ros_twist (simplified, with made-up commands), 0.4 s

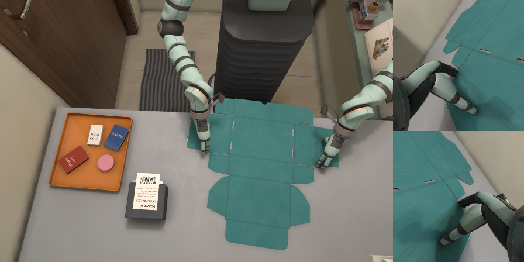R 468 -204 862, -1 0 -100, 99 13 -1, 81, tips 13 -10 103, 18 89 104, 3 91 105. L 501 217 862, -1 1 -100, -96 28 1, 81, tips 13 11 103, 18 -90 104, 3 -89 105. Base. Camera 765 -204 1779, -33 -3 -94, -6 100 -1

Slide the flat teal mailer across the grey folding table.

right_twist: {linear: {x: -0.045, y: -0.014, z: 0.001}, angular: {x: 0.00, y: 0.01, z: 0.12}}
right_gripper: {position: 0.081}
right_thumb: {thumb_x: 0.000, thumb_y: 0.000, thumb_z: 0.000}
right_index: {index_x: 0.000, index_y: 0.000, index_z: 0.000}
right_middle: {middle_x: 0.002, middle_y: -0.004, middle_z: -0.002}
left_twist: {linear: {x: -0.093, y: -0.007, z: 0.000}, angular: {x: 0.01, y: 0.02, z: 0.11}}
left_gripper: {position: 0.081}
left_thumb: {thumb_x: 0.000, thumb_y: 0.000, thumb_z: 0.000}
left_index: {index_x: 0.000, index_y: 0.000, index_z: 0.000}
left_middle: {middle_x: 0.000, middle_y: 0.000, middle_z: 0.000}
cmd_vel: {linear: {x: 0.000, y: 0.000}, angular: {z: 0.000}}
